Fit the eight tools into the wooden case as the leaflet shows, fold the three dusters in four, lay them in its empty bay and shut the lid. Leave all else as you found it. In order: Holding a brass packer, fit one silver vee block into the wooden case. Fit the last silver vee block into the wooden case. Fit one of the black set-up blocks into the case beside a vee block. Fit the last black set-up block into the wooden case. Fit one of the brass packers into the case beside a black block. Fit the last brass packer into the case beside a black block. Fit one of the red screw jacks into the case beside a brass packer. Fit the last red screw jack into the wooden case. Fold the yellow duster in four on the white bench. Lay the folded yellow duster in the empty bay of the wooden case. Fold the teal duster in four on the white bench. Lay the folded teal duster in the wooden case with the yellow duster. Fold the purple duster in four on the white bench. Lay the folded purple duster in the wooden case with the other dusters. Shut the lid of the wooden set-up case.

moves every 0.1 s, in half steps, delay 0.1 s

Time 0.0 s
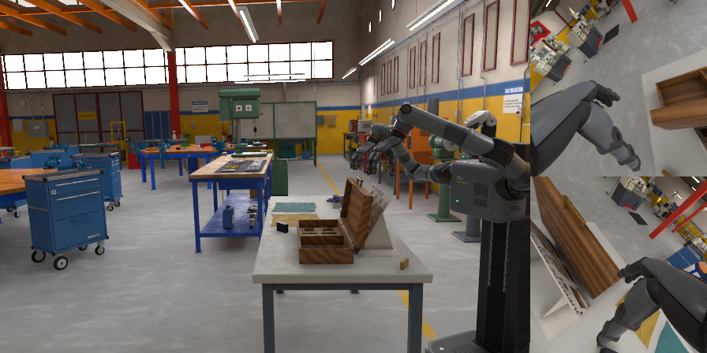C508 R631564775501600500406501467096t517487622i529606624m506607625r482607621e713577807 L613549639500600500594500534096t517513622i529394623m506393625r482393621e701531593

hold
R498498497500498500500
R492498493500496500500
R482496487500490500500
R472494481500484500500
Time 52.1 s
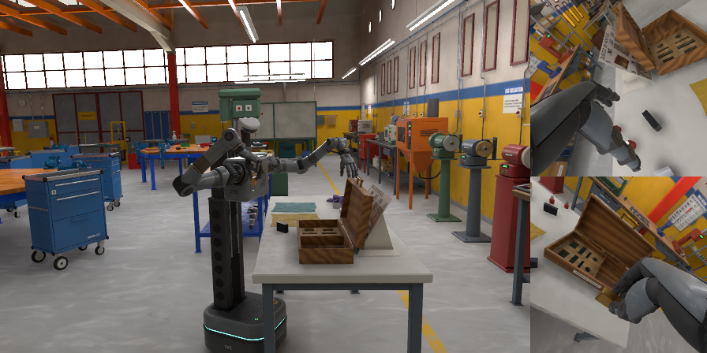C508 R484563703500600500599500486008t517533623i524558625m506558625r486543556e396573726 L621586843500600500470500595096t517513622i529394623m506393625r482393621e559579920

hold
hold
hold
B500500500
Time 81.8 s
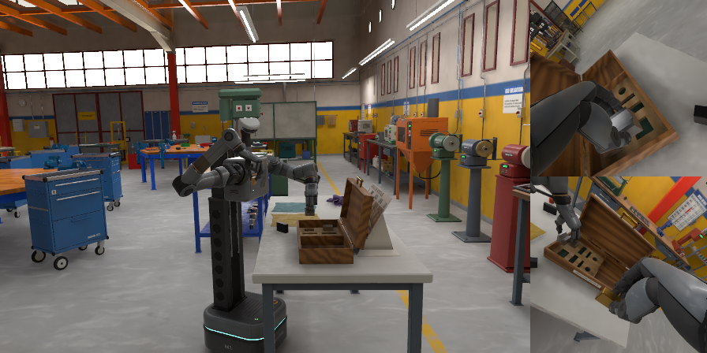C508 R483563703500600500599500486008t517533623i524558625m506558625r486543556e396573726 L554616760501600504506496600034t517479623i526428624m506428624r486457556e571594869

L495522484
L497528492t505469490i499517496
L499530498
L500530503
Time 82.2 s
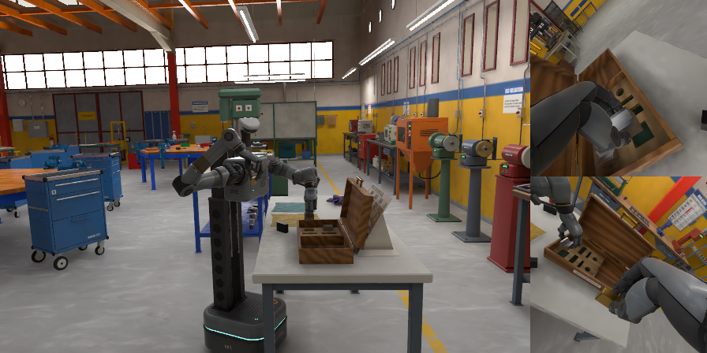C508 R483563703500600500599500486008t517533623i524558625m506558625r486543556e396573726 L553622757501600503506497600034t517479623i526428625m506428624r486457556e570596865

L500526503
L498518501
L498512501
L498508501
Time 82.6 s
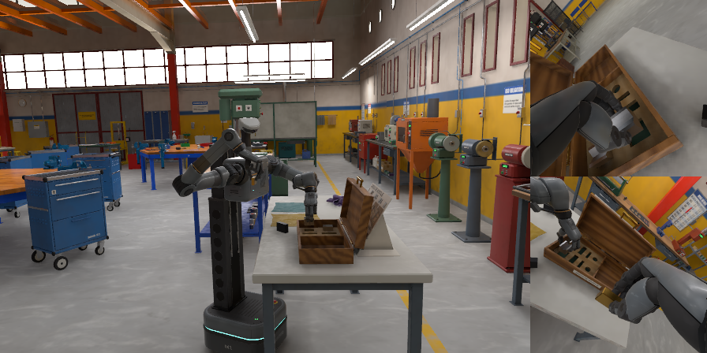C508 R483563703500600500599500486008t517533623i524558625m506558625r486543556e396573726 L553628757501600503506497600034t518479624i526428625m506428624r486457556e569599866

hold
hold
Lt502469490
hold
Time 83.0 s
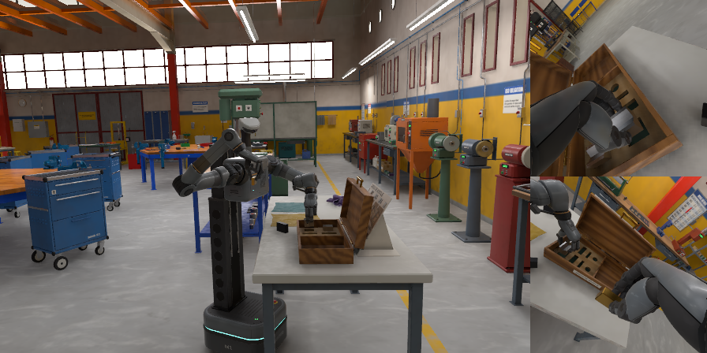C508 R483563703500600500599500486008t517533623i524558625m506558625r486543556e396573726 L553629757501600503506497600034t518479624i526428625m506428624r486457556e569600866

hold
hold
L500498503
L501502502
L500510500500502500500
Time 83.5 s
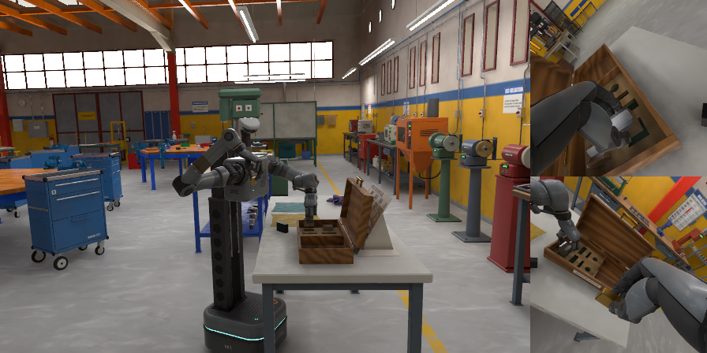C508 R483563703500600500599500486008t517533623i524558625m506558625r486543556e396573726 L553629757501600503506497600034t517479623i526428625m506428624r486457556e569600867

L500514500
L501516502500502500500
L501514502498502501500
L498512501498502501500
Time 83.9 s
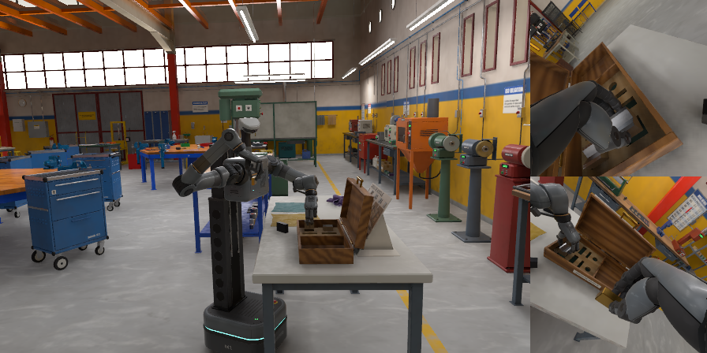C508 R483563703500600500599500486008t517533623i524558625m506558625r486543556e396573726 L553633757501600503507497600034t517479623i526428625m506428624r486457556e568601867

L498506501500502500500
hold
hold
hold
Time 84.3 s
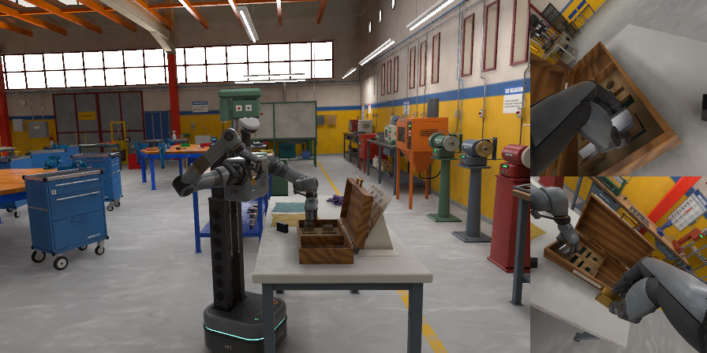C508 R483563703500600500599500486008t517533623i524558625m506558625r486543556e396573726 L553635757501600503509497600034t517479623i526428625m506428624r486457556e568602867

hold
L500496503
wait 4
L500498503
L500500503
L500504503
L500506500
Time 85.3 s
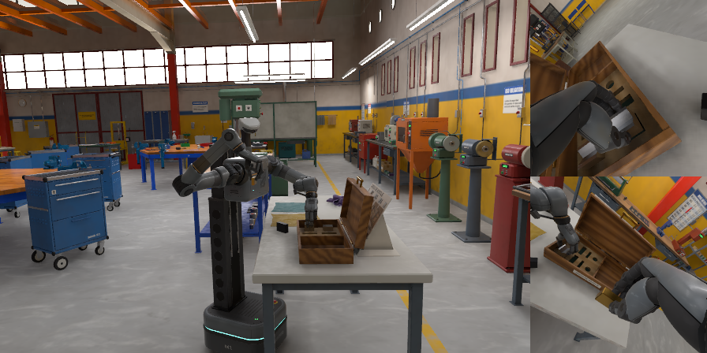C508 R483563703500600500599500486008t517533623i524558625m506558625r486543556e396573726 L553635757501600503509497600034t517479623i526428625m506428624r486457556e568602868

L500508500
L501512502
L501514502
L503514500
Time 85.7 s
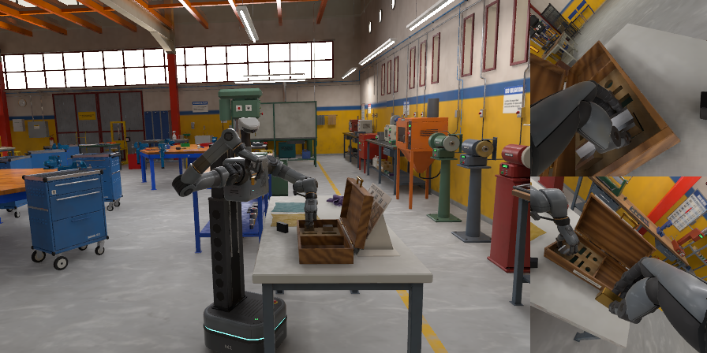C508 R483563704500600500599500486008t517533623i524558625m506558625r486543556e396573726 L553637757501600503509497600034t517479623i526429625m506429624r486457556e567603868

L506514501
hold
hold
hold
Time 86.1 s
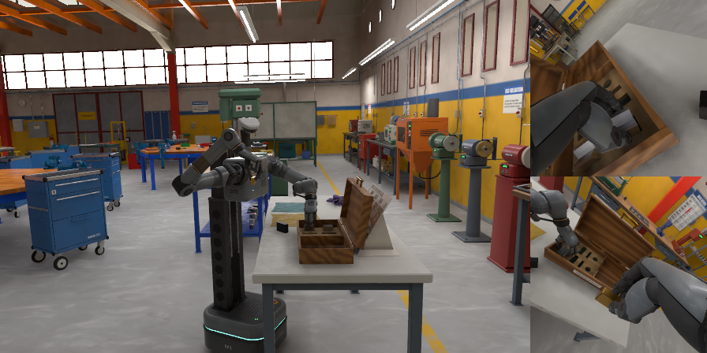C508 R483563704500600500599500486008t517533623i524558625m506558625r486543556e396573727 L552638757501600502509497600034t518479624i526429625m506429624r486457556e567603868

L506506501
L506504501
L506500501
L506494501t501468490m500514496
L504490502
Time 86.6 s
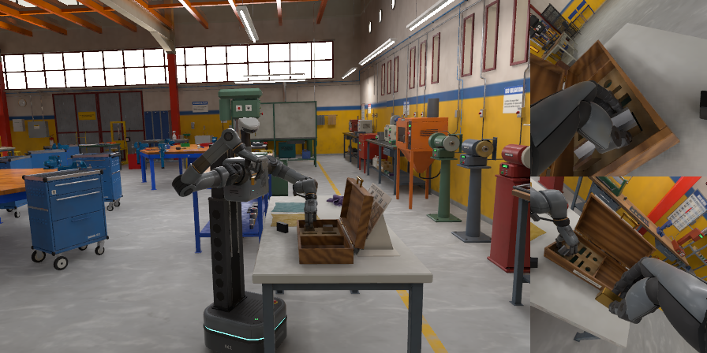C508 R483563704500600500599500486008t517533623i524558625m506558625r486543556e396573726 L553637757501600503509497600034t518479624i526429625m506429624r486457556e567603868

L504488502501500504500
L501486502501500507500
L500486500501500507500
L500490500500500510500
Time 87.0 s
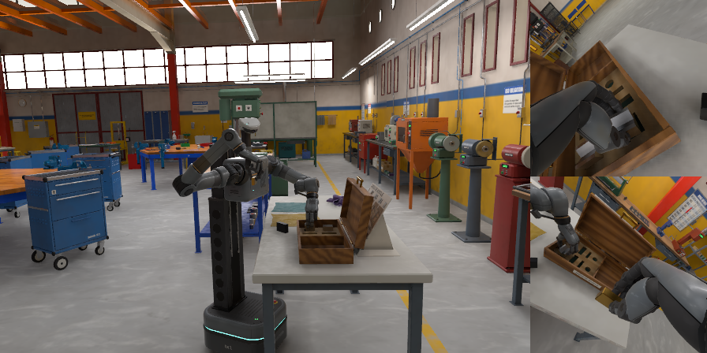C508 R483563703500600500599500486008t517533623i524558625m506558625r486543556e396573726 L553636757498600503509497600034t516479623i526429625m506428625r486457556e568603868

L503494500500500513500
L503496500501500514500
L501496502501500514500
L501494502501500514500m500516494
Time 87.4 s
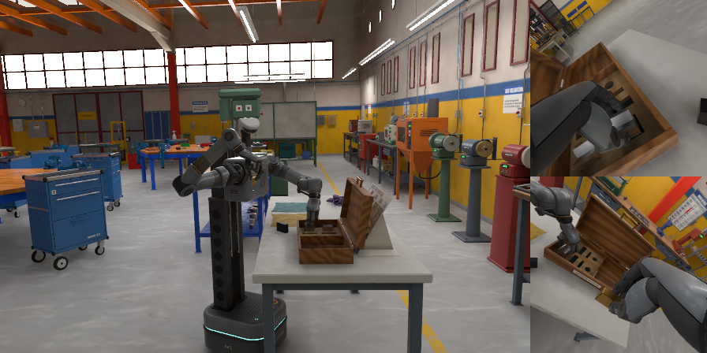C508 R483563703500600500599500486008t517533623i524558625m506558625r486543556e396573726 L553635757487599504509497600034t516479623i526429625m506428625r486457556e567603868

L501496502503500513500
L500496500503500513500
L503496500502500512500
L501496502501500507500t505468489
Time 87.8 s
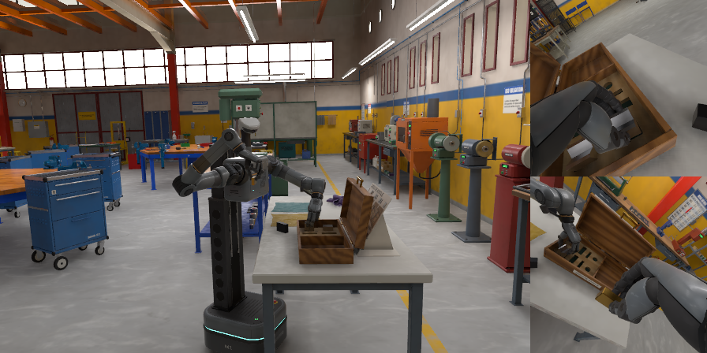C508 R483563703500600500599500486008t517533623i524558625m506558625r486543556e396573726 L553635757478597506509496599034t516479623i526429625m506428625r486457556e567603867

L501496502501498504500
hold
L501496502500500500500
hold
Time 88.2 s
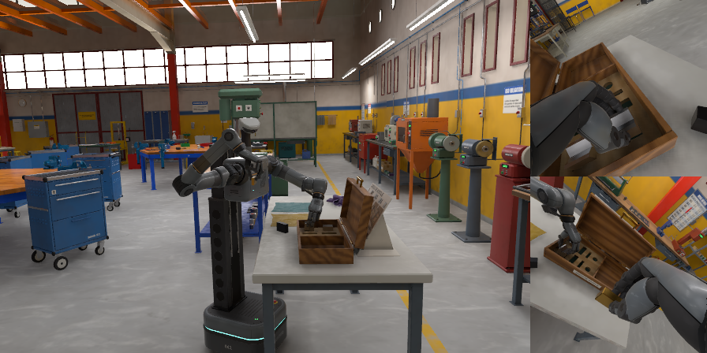C508 R483563703500600500599500486008t517533623i524558625m506558625r486543556e396573726 L554635757475597506509496600034t516479623i526428625m506428624r486457556e567603867

hold
L498496501
L498496501499498498500
L498498501499498496500
L498498501499498493500
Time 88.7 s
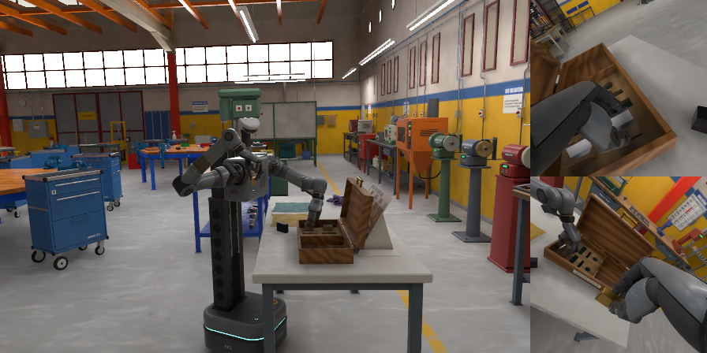C508 R483563703500600500599500486008t517533623i524558625m506558625r486543556e396573726 L554635757476597506508496600034t516479623i526428625m506428624r486457556e567603867

L498496501499498493500
L498496501499496493500
L498496501499496493500
L497498502498498494500
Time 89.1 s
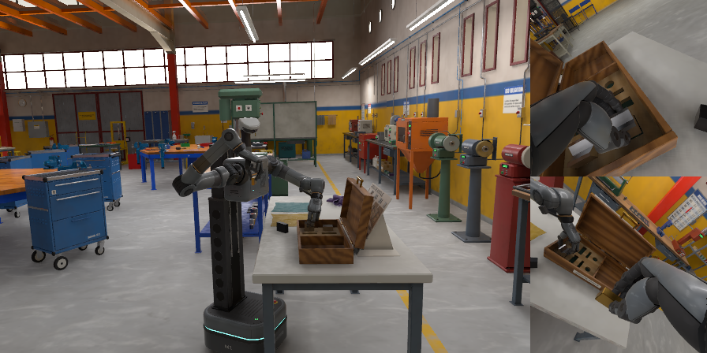C508 R483563703500600500599500486008t517533623i524558625m506558625r486543556e396573726 L554635757481598505506496600034t516479623i526428625m506428624r486457556e567603868

Rt503524491m500489494 L498498501499498496500
hold
hold
L498496501
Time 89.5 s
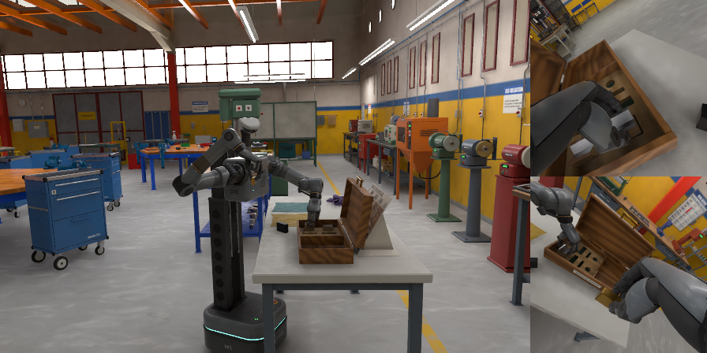C508 R483563703500600500599500486008t517533623i524558625m506558624r486543556e396573726 L554635757484599504505496600034t516479623i526428625m506428624r486457556e567603868

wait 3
L498496501
L498498501
L498500501t505469489
L498502501
L500502500
